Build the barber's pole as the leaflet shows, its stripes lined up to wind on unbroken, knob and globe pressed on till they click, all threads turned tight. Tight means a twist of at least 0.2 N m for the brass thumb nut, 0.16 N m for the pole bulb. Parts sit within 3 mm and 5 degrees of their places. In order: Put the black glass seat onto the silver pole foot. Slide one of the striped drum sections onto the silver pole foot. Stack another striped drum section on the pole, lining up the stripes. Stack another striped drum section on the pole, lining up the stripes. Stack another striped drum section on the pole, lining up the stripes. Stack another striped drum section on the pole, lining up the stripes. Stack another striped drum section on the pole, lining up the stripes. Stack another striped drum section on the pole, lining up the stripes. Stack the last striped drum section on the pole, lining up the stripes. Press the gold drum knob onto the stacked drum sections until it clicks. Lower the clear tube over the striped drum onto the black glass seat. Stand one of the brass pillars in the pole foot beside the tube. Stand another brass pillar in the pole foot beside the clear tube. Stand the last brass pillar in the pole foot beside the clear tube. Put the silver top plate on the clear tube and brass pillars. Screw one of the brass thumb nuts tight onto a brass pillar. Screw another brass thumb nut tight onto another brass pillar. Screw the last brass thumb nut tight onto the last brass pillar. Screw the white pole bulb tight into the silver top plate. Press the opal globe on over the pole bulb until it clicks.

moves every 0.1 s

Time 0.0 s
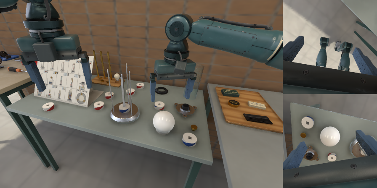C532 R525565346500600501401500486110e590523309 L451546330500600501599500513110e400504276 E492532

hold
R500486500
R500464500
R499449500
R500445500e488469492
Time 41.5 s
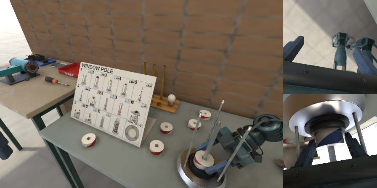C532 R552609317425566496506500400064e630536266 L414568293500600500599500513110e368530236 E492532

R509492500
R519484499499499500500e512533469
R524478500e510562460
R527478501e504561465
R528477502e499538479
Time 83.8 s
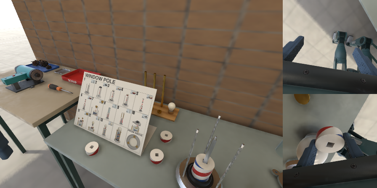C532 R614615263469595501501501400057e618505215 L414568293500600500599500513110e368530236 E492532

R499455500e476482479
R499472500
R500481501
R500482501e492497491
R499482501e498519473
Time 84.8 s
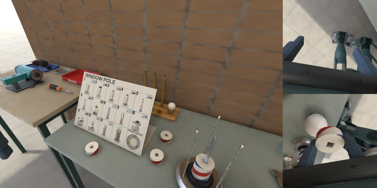C532 R613582264469595501501501400057e611521191 L414568293500600500599500513110e368530236 E492532

R481447516e512508510
R470456526e515493521
R460468534500499501500e518485531
R454483539e522486541
R451494541500499501500e523487548
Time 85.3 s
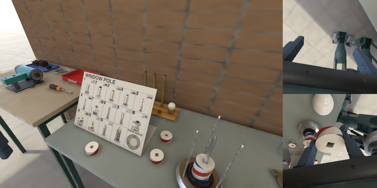C532 R597562277470595500502501400057e619519203 L414568293500600500599500513110e368530236 E492532

R450500542500499501500e520485554
R450501542500499501500e518488561
R454502538500499502500
R460502532500499502500
R465502529
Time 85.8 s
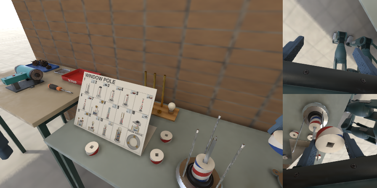C532 R574561297470595499503500400057e628515233 L414568293500600500599500513110e368530236 E492532

R467501527
R469501526e490480538
R470501525500499501500e478461530
R470501524e472458527
R473502522e475470525
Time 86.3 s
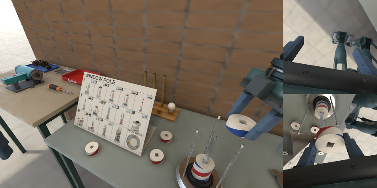C532 R559561310471596499504500400057e621503252 L414568293500600500599500513110e368530236 E492532

R480502517
R490502509
hold
R499501500
hold
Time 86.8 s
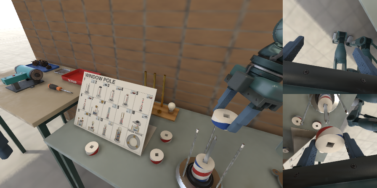C532 R553561315469595499504501400057e617498257 L414567293500600500599500513110e368530236 E492532

R499505501
R500514502500499501500
R500526503500499502500
R499537502
R499538501
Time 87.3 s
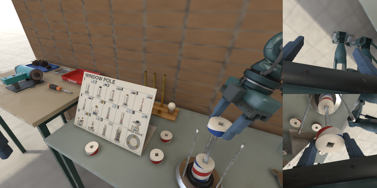C532 R553571316468595499505500400057e617500261 L414567293500600500599500513110e368530236 E492532

R500527500
R500516500
R500513499
R500512500
R499510499
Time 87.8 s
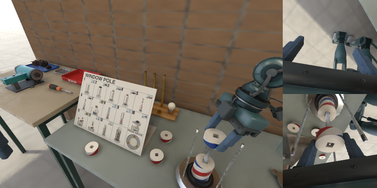C532 R553582316468595499505501400057e617502265 L414567293500600500599500513110e368530236 E492532

R499506499
hold
hold
hold
R498504499
R498507499499500501500
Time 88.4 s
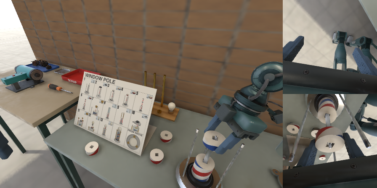C532 R553584316468595499505501400057e617502266 L414567293500600500599500513110e368530236 E492532

R497506499499500506500
R497503499499500513500
R497500499499501517500e528541487
R497500499499501518500
R497500499499500519500
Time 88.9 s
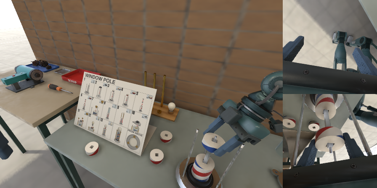C532 R552585316449586498504501400058e627517261 L414568293500600500599500513110e368530236 E492532

R498500499499500519500
R498500499498500519500
R497500499499500518500
R497504498499500512500
R498510498500500506500
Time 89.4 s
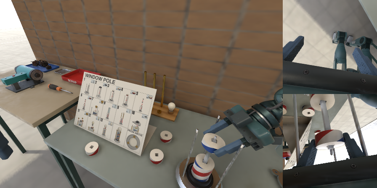C532 R552586316426567497504501400058e633535255 L414568293500600500599500513110e368530236 E492532

R498521498
R498530498
R498534498499499501500
R497534498
R497528498
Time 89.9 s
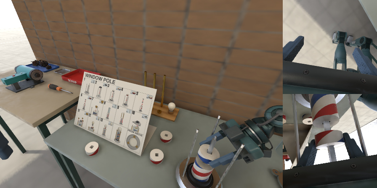C532 R552600316424565497504501400057e633545257 L414568293500600500599500513110e368530236 E492532

R498520498
R498513498
R498509498
hold
hold
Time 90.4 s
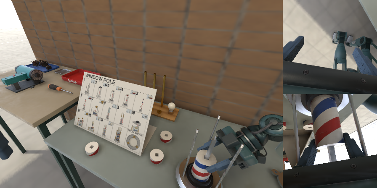C532 R552606316424565497504501400057e633550257 L414568293500600500599500513110e368530236 E492532

hold
hold
R500500500500500500500
hold
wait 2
R500500500500500500510
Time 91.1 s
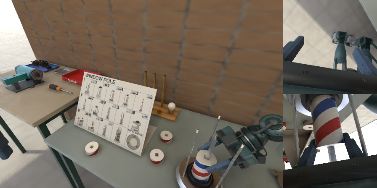C532 R552606316424565497504501400057e633550257 L414568293500600500599500513110e368530236 E492532

R500500500500500500507
hold
hold
R501499500
R509493499499500500500
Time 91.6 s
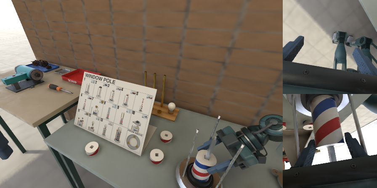C532 R552606316424565497504501400064e633550257 L414568293500600500599500513110e368530236 E492532

R519485499
R526479501
R528476501
R528475501
R527476501
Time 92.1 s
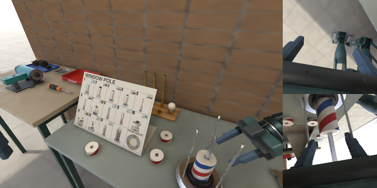C532 R566594316424565497504500400064e632528255 L414568293500600500599500513110e368530236 E492532

R519484501
hold
hold
hold
hold
hold
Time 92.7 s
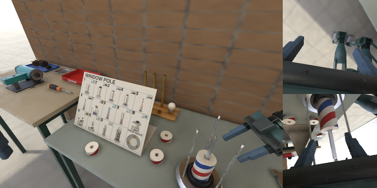C532 R569591316424565497504500400064e631524253 L414568293500600500599500513110e368530236 E492532

R500494500501500493500 L496500519503489503468
R500486499501499486500 L492500538506478506500
R500478499501499478500 L490500547508474508500
R500473499501500474500 L491500544508476507500
R500469498501500471500 L494500528506484504500e507489515
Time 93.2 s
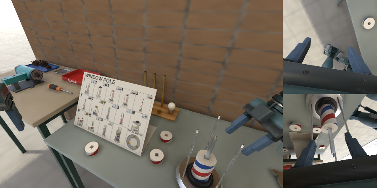C532 R569582316450587498505500400064e624508253 L411568312488599509587506548078e372524246 E492532

R500468498501500471500e460444501
R500468498501500471500e463457500
R500471498501500472500e471471501
R497481497501500478500e480482505
R494492496501500484500e486489507
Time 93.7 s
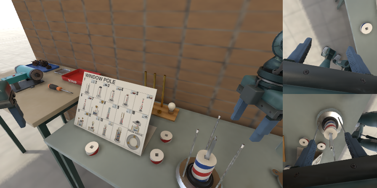C532 R569568314496600500505500400064e607487253 L410568312488599510586506550078e373523247 E492532

R495499497e493495506
R498500499500500498500e498499502
hold
hold
B500499499
B499495490
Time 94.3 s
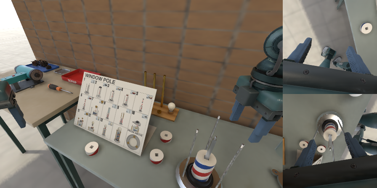C532 R568568314500600500505500400064e605486255 L410568312488599510586506550078e372523247 E492532

B497487475
B496479458
B495474448
B494473447
B495476454
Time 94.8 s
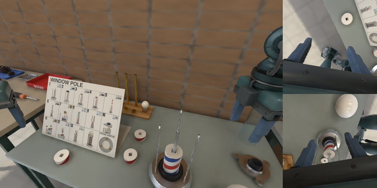C532 R568568314500600500505500400064e603486257 L410568312488599510586506550078e370523245 E492532

B496483467
B498493484
hold
hold
hold
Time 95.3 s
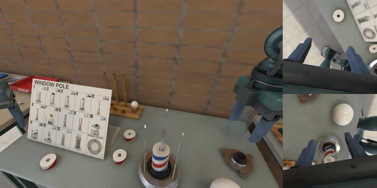C532 R568568314500600500505500400064e606486255 L410568312488599510586506550078e373523247 E492532

hold
hold
hold
L499514505501497501500
L498530511502494501500
L497547517503491502500
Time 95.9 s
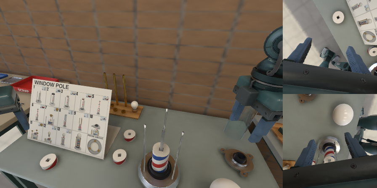C532 R568568314500600500505500400064e605486255 L410574315487599511584506554078e372525249 E492532

L497557522505488503500
L497562524506487503500e505513522
L497561524506488502500e506512522
L496562523506488502500e509514526
L496560522506488502500
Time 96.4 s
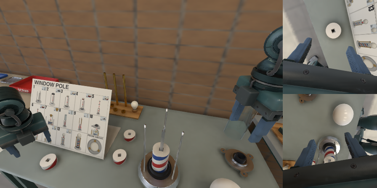C532 R568568314500600500505500400064e605486255 L408605327479597516570503571078e376532261 E492532

L497549519506490502500
L499533513505493501500
L500516507
hold
L500500501
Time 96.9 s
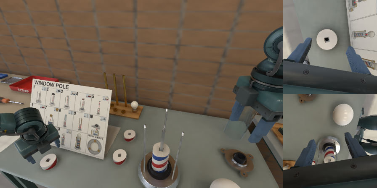C532 R568568314500600500505500400064e605486255 L407621333476595519562500579078e379538268 E492532

L500500500
L499502500500501500500
L497509498500506500500
L494517497500510500497
L494523499500508500500
L495526502500504500496
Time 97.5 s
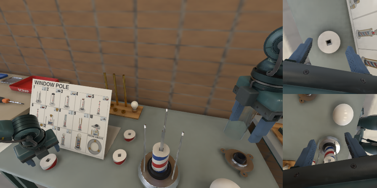C532 R568568314500600500505500400064e605486255 L405627332478595522569500572075e378540267 E492532

L497527503500501500500
L497525502500500500497
L498515501
hold
L501500500
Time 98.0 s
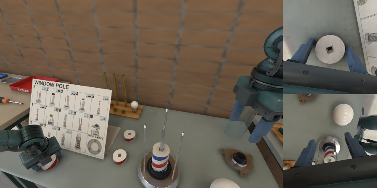C532 R568568314500600500505500400064e605486255 L404637333478595522570500571070e379545269 E492532

L501500500500500500497
hold
L500500500500500500497
hold
L500500500500500500497
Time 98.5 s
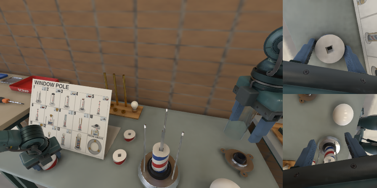C532 R568568314500600500505500400064e605486255 L404637333478595522570500571064e379545269 E492532

hold
L500500500500500500497
hold
L500500500500500500497
hold
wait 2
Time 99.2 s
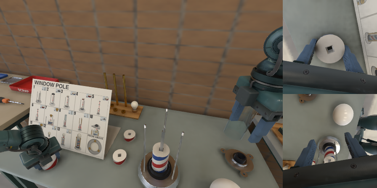C532 R568568314500600500505500400064e605486255 L404637333478595522570500571057e379545269 E492532

L500490500
L502478500500497499500
L515466499501487495500
L529458498502475492500
L539454497501467489500
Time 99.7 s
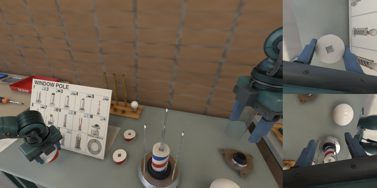C532 R568568314500600500505500400064e605486255 L412621332481596518550493586057e379540268 E492532

L543455496501463488500
L545456496500460489500
L546456496499459490500e516481517
L546456496498459490500e518479517
L545456496498460491500e519479516
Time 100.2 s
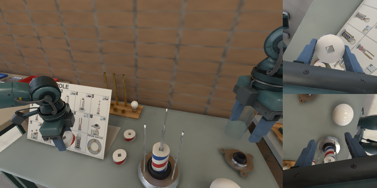C532 R568568314500600500505500400064e605486255 L436597330492599507478491597057e385531275 E492532

L545455496497459492500
L545456496496459493500
L546456496495458493500
L546457496495459494500
L549460496493458496500e533475514
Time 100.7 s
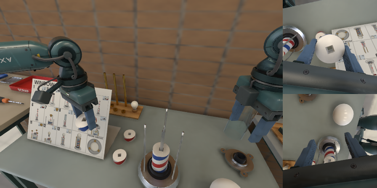C532 R568568314500600500505500400064e605486255 L461574328502600497417504556057e398520283 E492532

L553464496492457497500
L557471495491456497500
L559478495491456498500
L561486495490457499500
L563493495489458499500
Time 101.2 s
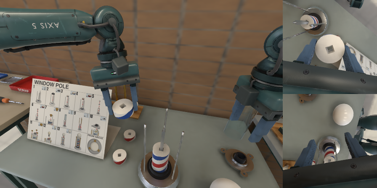C532 R568568314500600500505500400064e605486255 L492561325513598486403510480057e420510291 E492532

L564497495488459500500
L562499495488461501500
L550500496490469501500
L534500497493479501500
L517500499496489501500
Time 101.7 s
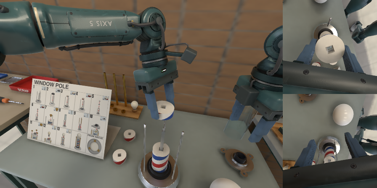C532 R568568314500600500505500400064e605486255 L518561323521595478428500431057e441509295 E492532

L506500500499496500500
hold
hold
hold
hold
L501512501500501500500e502501501
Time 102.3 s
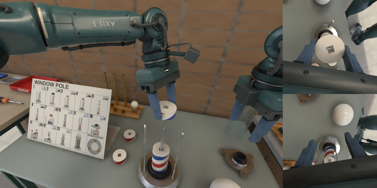C532 R568568314500600500505500400064e605486255 L518561323522595478429500430057e443509295 E492532

L502526501500502501500e503507504
L502538500
L500541500
L499533500
L499522500
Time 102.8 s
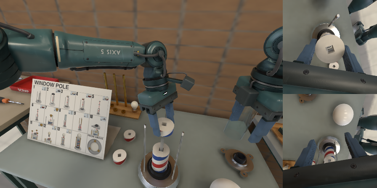C532 R568568314500600500505500400064e605486255 L519579323521595478428499431057e443516298 E492532

L500516500
L500515500500500499500
L500513500497500496500
L500508499493500493500
L501503499489500490500
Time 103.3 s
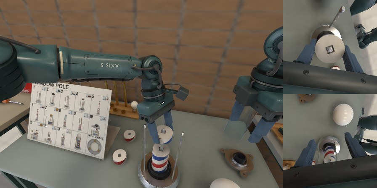C532 R568568314500600500505500400064e605486255 L519586323526593473428500431057e441522300 E492532

L501500499487500488500
L501500499486500487500
L501500498486500486496
L501500498486500486509
L501500498486500487500
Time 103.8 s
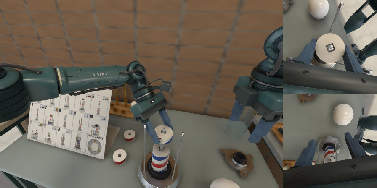C532 R568568314500600500505500400064e605486255 L519585323546575452428501431057e436535303 E492532

L501505498490499491500
L501513499495500496500
L500523499
L500531499
L500529499
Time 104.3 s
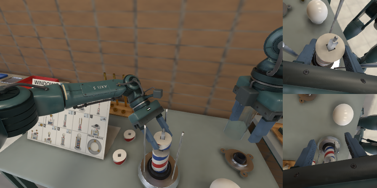C532 R568568314500600500505500400064e605486255 L519594322552566446428500431057e435545303 E492532

L500523499
L500515499
L500509499
L500504499500500500500
hold
